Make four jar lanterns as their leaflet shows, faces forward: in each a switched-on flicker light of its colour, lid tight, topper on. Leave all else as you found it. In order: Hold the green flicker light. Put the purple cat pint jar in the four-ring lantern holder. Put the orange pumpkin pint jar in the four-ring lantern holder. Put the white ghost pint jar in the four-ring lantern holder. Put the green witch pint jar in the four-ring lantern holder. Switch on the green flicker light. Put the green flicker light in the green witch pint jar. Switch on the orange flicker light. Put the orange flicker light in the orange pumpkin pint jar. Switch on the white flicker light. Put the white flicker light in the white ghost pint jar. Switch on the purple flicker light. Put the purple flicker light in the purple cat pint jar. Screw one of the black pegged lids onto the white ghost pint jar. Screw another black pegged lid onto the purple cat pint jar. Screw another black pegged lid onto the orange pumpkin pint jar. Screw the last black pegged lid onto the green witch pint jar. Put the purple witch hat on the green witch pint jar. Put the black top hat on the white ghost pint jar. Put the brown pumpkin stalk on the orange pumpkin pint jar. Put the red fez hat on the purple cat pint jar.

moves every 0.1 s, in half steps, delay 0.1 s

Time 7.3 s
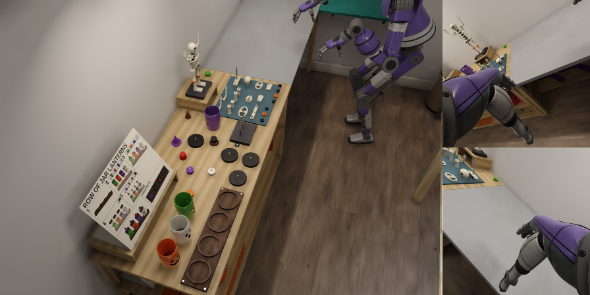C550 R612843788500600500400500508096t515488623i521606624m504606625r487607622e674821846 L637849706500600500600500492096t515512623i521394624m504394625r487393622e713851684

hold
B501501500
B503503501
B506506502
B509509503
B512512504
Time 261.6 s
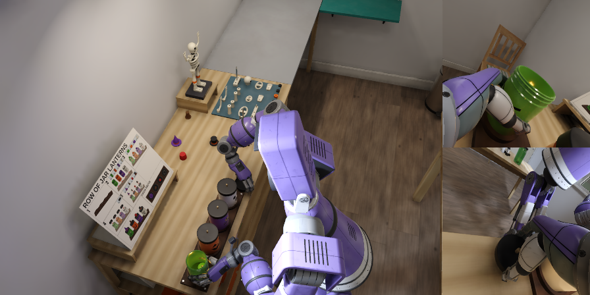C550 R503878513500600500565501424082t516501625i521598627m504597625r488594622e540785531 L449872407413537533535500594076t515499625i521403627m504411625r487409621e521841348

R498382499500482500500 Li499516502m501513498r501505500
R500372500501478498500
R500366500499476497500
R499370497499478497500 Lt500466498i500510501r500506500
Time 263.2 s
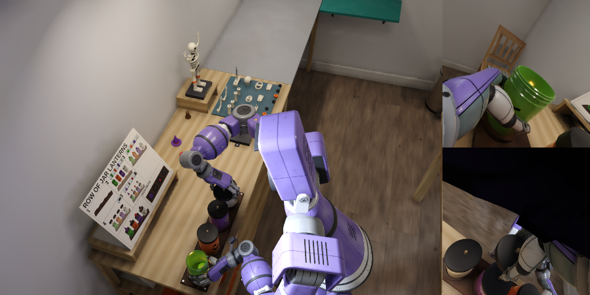C550 R479825464502600501598499478082t515501625i521598627m504597625r488594622e505778520 L449872407413537533535500594074t515498625i520407627m504411625r488409622e521841348

R441506382497478501500e399478398
R441516382497476501500e409490387
R442528385500476500500e423490379
R445548390500476500500e434504373
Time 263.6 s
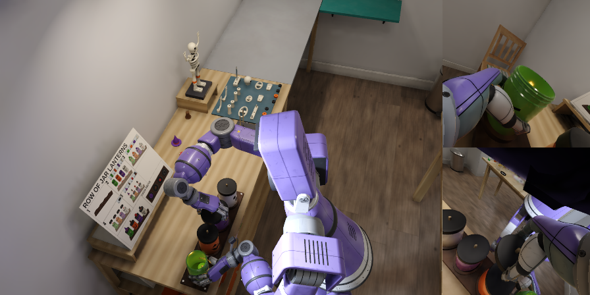C550 R467827440502600501600498494082t515501625i521598627m504597625r488594622e484774499 L449872407413537533535500594074t515498625i520407627m504411625r488409622e521841348

R445558394499476502500e451518369
R449568396497476501500e466534364
R454562404497478501500e482532366
R461558420497482501500e492530379 Lt499467498i501508502
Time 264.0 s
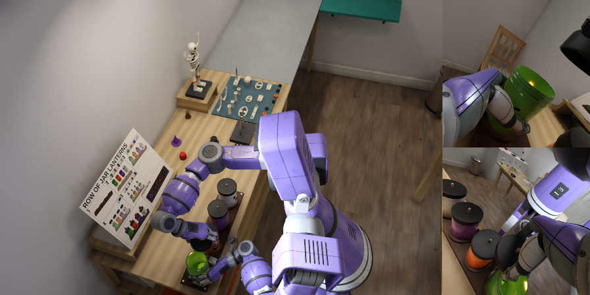C550 R456839418503600501599497511082t515501625i521598627m504597625r488594622e473777471 L449872407413537533535500594074t515498625i520407627m504411625r488409622e521841348

R471542443499488502500e503526406
R484526466499492502500e506522442
R493512484t499533497i500482502 Lt499467498i500514502m500513499r500506500
R497506497
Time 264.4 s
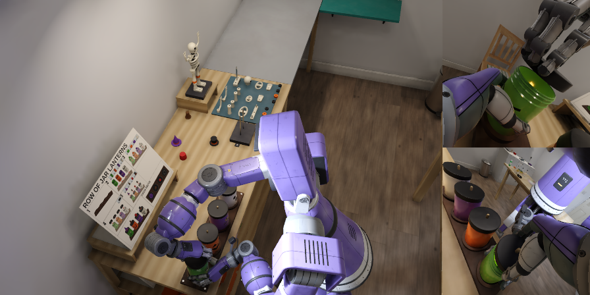C550 R451846407502600501598497520082t515501625i521598627m504597625r488594622e473782450 L449872407413537533535500594077t515499625i521402627m504411625r488409622e521841348

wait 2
Rt502534498i499484502
hold
R499502502
R500504504
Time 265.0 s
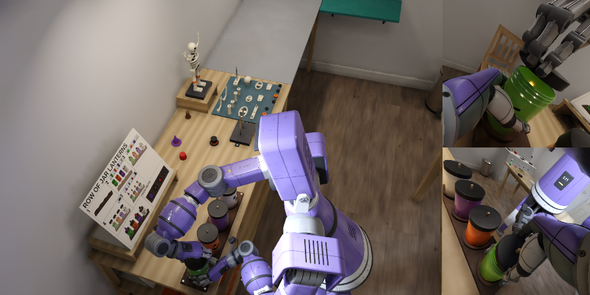C550 R450846407502600501598498520082t514501625i521597627m504597625r488594622e473783449 L449872407413537533535500594075t515498625i521406627m504411626r488409622e521841348

R502506505 Li500509501r500507500
R502510505503500499500t503534498
R500512504
R499516502
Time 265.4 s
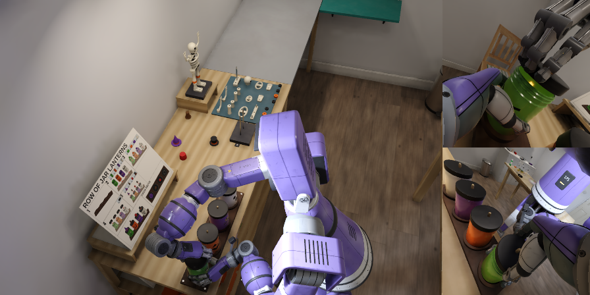C550 R451848408502600502598498520082t514501625i521597627m504597625r488594622e473784449 L449872407413537533535500594074t515498625i521407627m504410626r488409622e521841348

R500518500
R500522500
R500518500
R500514500500506500500
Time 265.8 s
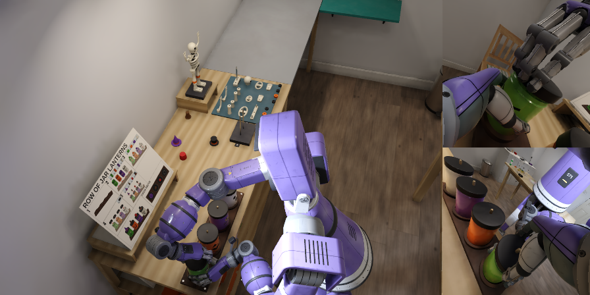C550 R450852408503600502598497520082t515500625i521597627m504597625r488594622e474786448 L449872407413537533535500594074t515498625i521407627m504410626r487409622e521841348

R500508500500520500500
R501508503500540500500
R501508503500566500500e500512560
R501508503498590499500e504514588
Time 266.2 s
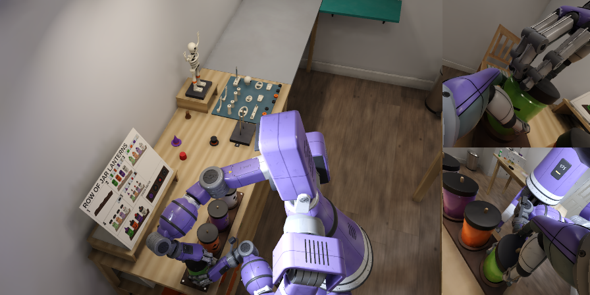C550 R451853408502600502600498501082t514501625i521598626m504597625r488594622e474787451 L449872407413537533536500593074t515498625i521407627m504410626r487409622e521841348

R501508503498604499500t504533498m499484499e514518607
R501508503498614499500e526520620
R501508503499614497500e534518621
R503508503499614497500e541512615
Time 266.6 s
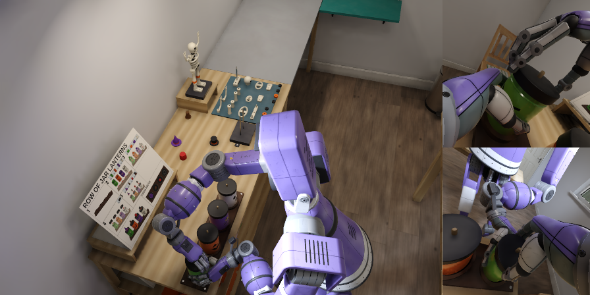C550 R451853408502600500574498433082t516501625i521598626m504597625r488594622e476790471 L449872407413537533536500593074t515498625i521407627m504410626r487409622e521841348

R503508503498612499500e543502603
R501510503498610499500e541490587
R501508503498598499500e530484566
R502508501498588499500e528500548
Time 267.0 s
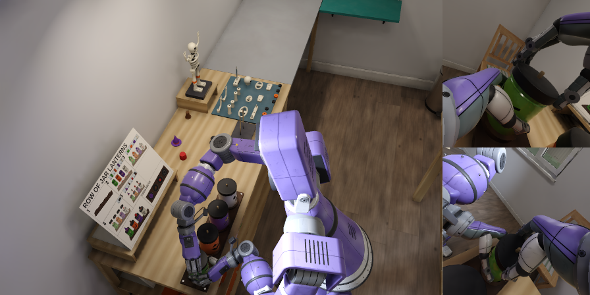C550 R452853408502600498507498400082t517501625i521598626m504597625r488594622e483789492 L449872407413537533536500593074t515498625i521407627m504410626r487409622e521841348

R504508501498584499500t500533498m501484500e534532533
R504508501498584499500e538552519
R503508499500584500500
R501510498499590502500
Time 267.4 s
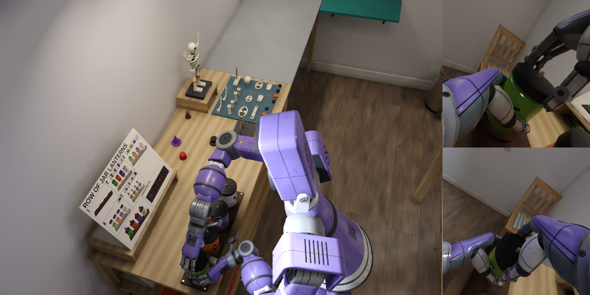C550 R452853407501600497450498413082t516501625i521598626m504598625r488594622e489793499 L449872407413537533536500593074t515498625i521407627m504410626r487409622e521841348

R499508497499602502500
R498508499499608502500
R498508499500604500500e501566427 Li499507501m500514498r501508501
R498508499502590501500e494548427
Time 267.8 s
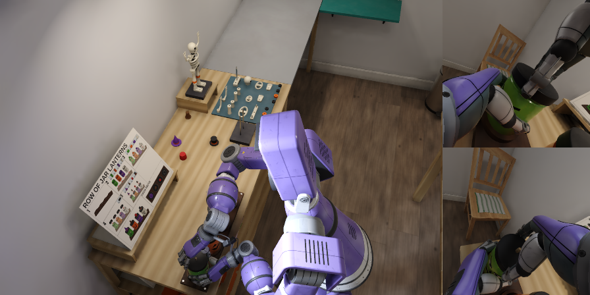C550 R452853407498600497406497465082t515501625i521598626m504598625r488594622e493807492 L449872407413537533536500593074t515498625i521407627m504410626r488409622e521841348

R498508499502576501500e496538429
R498506499502562501500e498530439
R497506501502554501500 Lr501506500
R499508504502550501500t506533498m499482499r500495500
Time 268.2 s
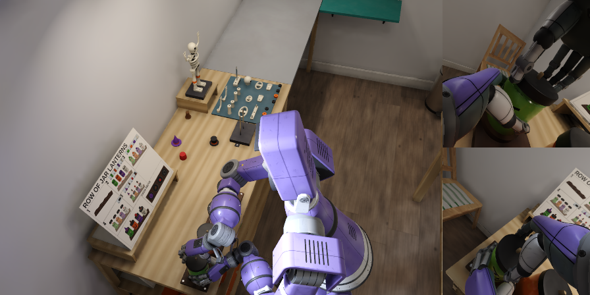C550 R452853406497600498401498510082t512501625i522598626m505598625r488594622e492815479 L449872407413537533536500593074t514498625i520406627m504410626r488409622e521841348

R499508504502546501500t510533498m498482499
R500508504502548501500t513534498r500494500
R501508503500548500500t516534499i496485502m497482499r500496500e492502456
R502508501501548498500t518534499e452450470 Lt502468498
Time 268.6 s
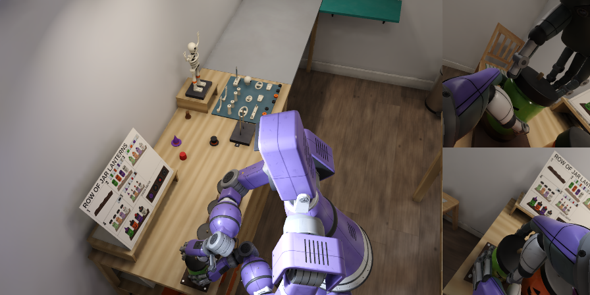C550 R451854406496600499409497542082t506501624i523596627m507598625r488594621e493819469 L449872408414537535538500593074t513498625i521407627m504410626r489408622e521840347

R501508503501548498500t520534498m496481499r500494501e430414477
R497504501500542500500t521534498i496483502m498483499r500500501e441422475
R497504501500532500500t522535498r500503500e466452476
R497504501500524500500t523536498m499485500r500501500e482474480 Lt504469498i500509502m499515498r499507500
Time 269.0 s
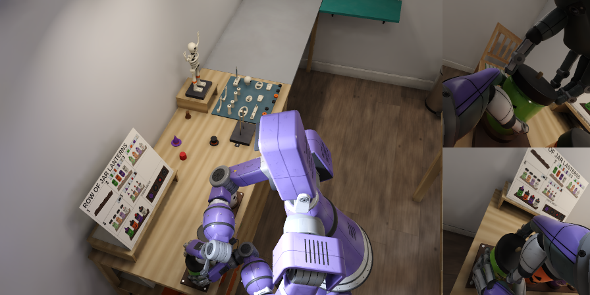C550 R452854406497600500423498564081t507500624i523597627m504596625r487592622e482806465 L449872407414537535538500593075t512497625i521404627m505410626r489408622e521840346

Rt524536498i495484502r500496500
Lt506470498i500512502
R495504502t525536497r500499500
Ri495483502m499486499r500504500
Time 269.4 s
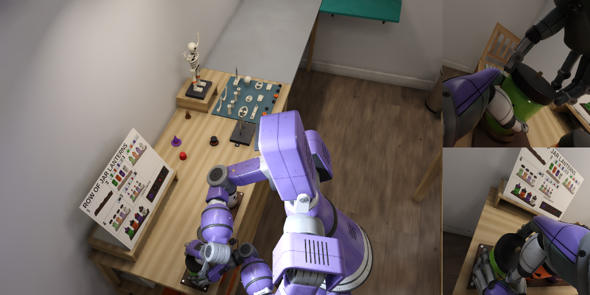C550 R452854406498600500426498567082t509500624i522598627m504596626r487590622e480802463 L449872407414537536538500592075t512497624i521403626m504411627r488408622e521840346

Rt513522501i497490502m499492500r500502500 Lt504482501i500507502m499508499r500504500
Rt501504500i500498500m500499500r500499500 Lt500497500i500501500m500501500r500501500
Rt499500500i501500500m500501500r500498500 Lt499501500i500501500m500499500r500499500
Rt501499500i500501499m500502500r500501500 Lt499500500i499502501m500498500r500498500
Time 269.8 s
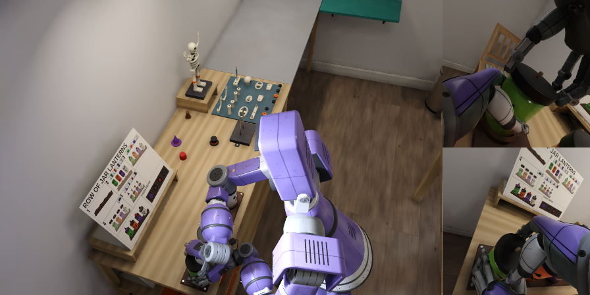C550 R452854406498600500426498567083t509499624i522598627m503596626r487592622e480802463 L449872407414537535538500593079t513499624i522398626m504411627r488408622e521840346

Rt502500501i500503499m500503500 Lt500499501i499500500m500497500r500497500
Rt502500501i500503499m500503500r500503500 Lt500499501i500499500m500497500r500496500
Rt503494500i500504499m500508500r500509500 Lt501506500i500497499m500490499r500491500
Rt506492499i499504499m501507500r500513500 Lt502508499i500497499m500489499
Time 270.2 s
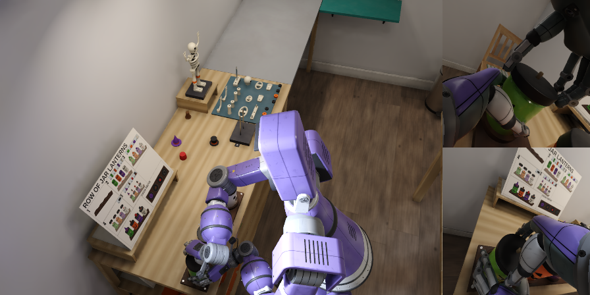C550 R451854406497600500428498570091t509495624i522601625m503600626r487594622e480802463 L449872407413537533536500593085t512503624i521397625m504407627r488404622e521841347

Lt503507499i500497499r500495499
Rt503498500i499502500r500505499 Li500497499
Lt501500500i500497499
Rt501500500 Li500499500r500499500
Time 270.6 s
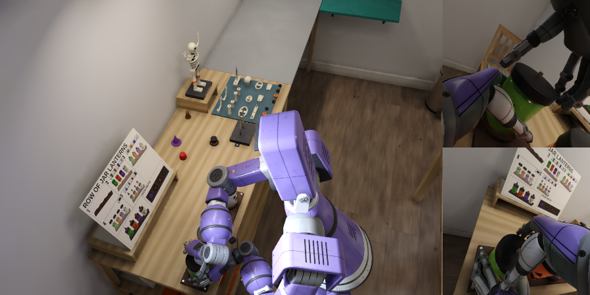C550 R451854407497600501429497570096t514487623i521605624m504606626r487606622e480802463 L449872407413537533535500594096t515511623i521394624m504397626r488397621e521841348

Li500501500m500500499
Ri500502499
hold
hold
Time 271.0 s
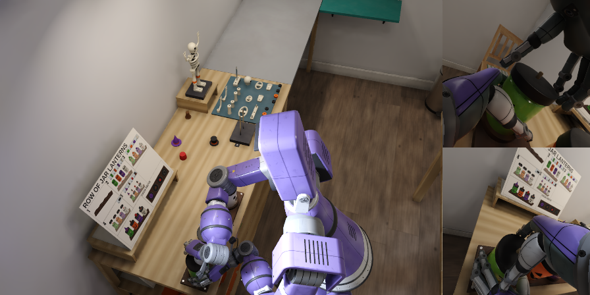C550 R451854407497600501429497570096t515487623i521602625m504606626r487606621e480802463 L449872407413537533535500594096t515509624i521394624m504397625r488396621e521841348

Li500501501
Li500503501
hold
hold
R500490500500490500500e491480507
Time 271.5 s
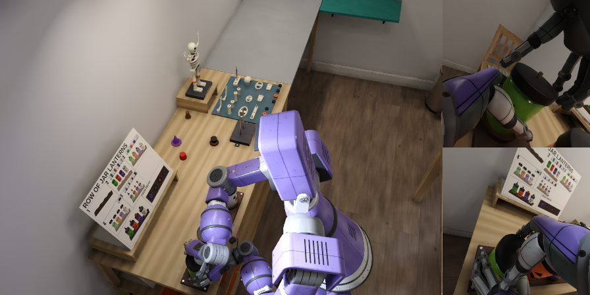C550 R451854406497600501429497570096t515487623i521602626m504606626r487606621e480802463 L449872407413537533535500594096t515509624i521397625m504397625r488396621e521841348

R500476500500478500500e483460517
R500462500500464500500e481450531
R502454501500456500500e485452539
R502458501501458498500 L504492500
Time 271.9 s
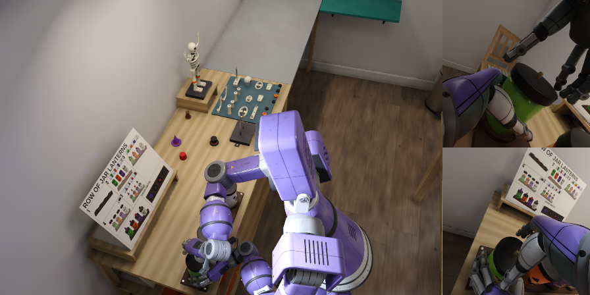C550 R451851406497600500422497562096t515487623i521601626m504606626r487606621e477796466 L449872407413537533535500594096t515509624i521397625m504397625r488396621e521841348

R499468502501468498500 L508480497
R498482499500482500500 L518462492
L529448488
R500500500 L545432483
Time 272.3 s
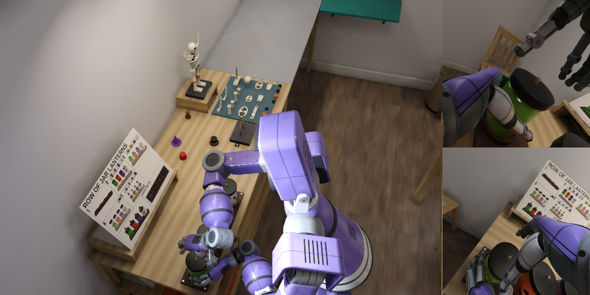C550 R451843406497600500408497539096t515487623i521601626m504606626r487606621e476790472 L451868407413537533535500594096t515509624i521397625m504397625r488396621e522841346

L558424478e545500468
L563426476e570502476
L562436475e578502481
L546456482e563502488
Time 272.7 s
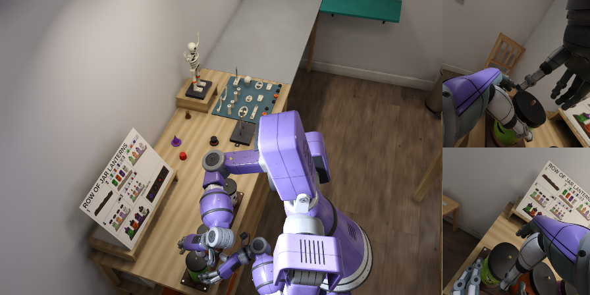C550 R451843406497600500408497538096t515487623i521601626m504606626r487606621e476790472 L460855403414538533536500593096t515509624i521397625m504397625r488396621e531841340

L529472488e543500495
L513488494
hold
hold
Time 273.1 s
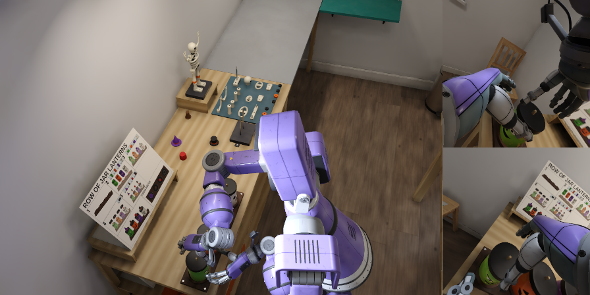C550 R451843406497600500408497539096t515487623i521601626m504606626r487606621e476790472 L469847400413538533536500593096t515509624i521397625m504397625r488396621e541841338

hold
hold
B499498501
B498494504
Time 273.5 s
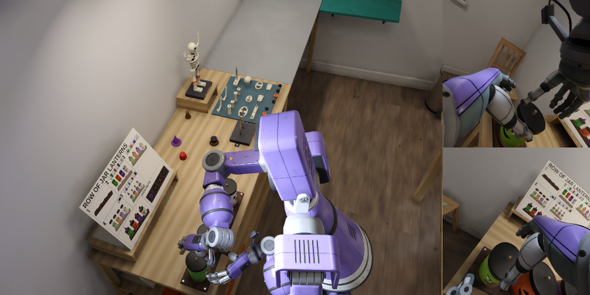C550 R451843406497600500408497539096t515487623i521601626m504606626r487606621e476790472 L469847400413537533535500594096t515509624i521397625m504397625r488397621e541841338

B497488507
B496484510
B495479513
B494475515
